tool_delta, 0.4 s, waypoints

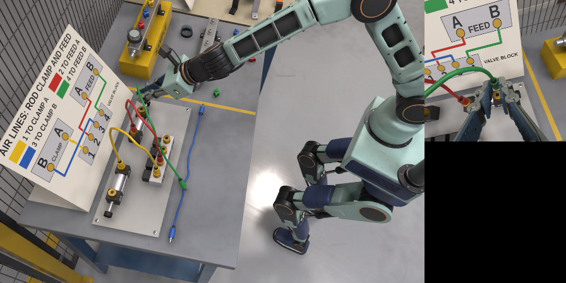R -124 802 614, -70 70 13, 16 -2 99, 14. Camera 936, 8 86 50, 100 -10 0

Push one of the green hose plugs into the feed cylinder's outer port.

R495498502500500501492
